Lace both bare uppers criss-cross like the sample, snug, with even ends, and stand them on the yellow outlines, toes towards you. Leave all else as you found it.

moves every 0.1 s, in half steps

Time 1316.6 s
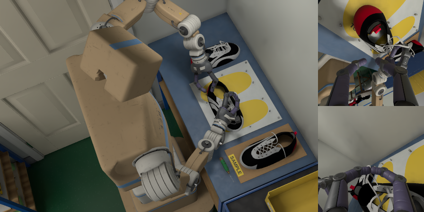C565 R534888435547500588548584475000t500493631i500506632e478851333 L504883441521583448593466483020t500518646i500482646e447803504

R502496489
R502496485
R502496485
R504496486
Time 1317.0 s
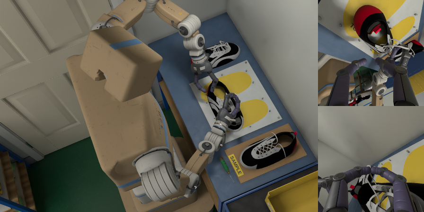C565 R535887433547500588548584474000t500493631i500506632e478852331 L504883441521583448593466483020t500518646i500482646e447803504

R504494490
R501496494
hold
hold
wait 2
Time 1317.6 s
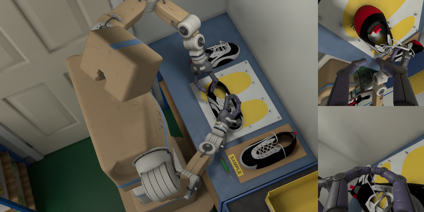C565 R536887432547500588548584474000t500493631i500506632e478852330 L504883441521583448593466483020t500518646i500482646e447803505

R492500498495498501500
R486502496486494503500e508502479
R488504497480490506500e515502472
R493504500476488509500e520500475
